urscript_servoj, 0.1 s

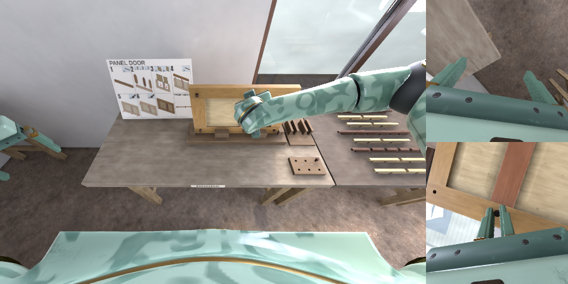R joints 97 28 -114 114 58 -112 118, 562 -152 262, 86 -26 -44, 1 87 -50, 12. L joints 109 102 -101 119 127 -115 100, 302 496 263, 0 0 -100, -71 70 -1, 108. Torso joints 385. Base. Head 0 55. Camera 122 0 611, 57 0 -82, 0 -100 0
servoj([1.6894, 0.4845, -1.9837, 1.9812, 1.0076, -1.9602, 2.0646]) # right
rq_move(228) # right
servoj([1.9006, 1.7762, -1.7559, 2.0691, 2.2192, -2.0050, 1.7504]) # left
rq_move(5) # left
set_torso([0.385])
set_base([0.000, 0.000, 0.0000])
set_head([0.0013, 0.9608])

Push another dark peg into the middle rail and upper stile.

servoj([1.6995, 0.4799, -1.9727, 1.9384, 1.0165, -1.8999, 2.0017]) # right
rq_move(255) # right
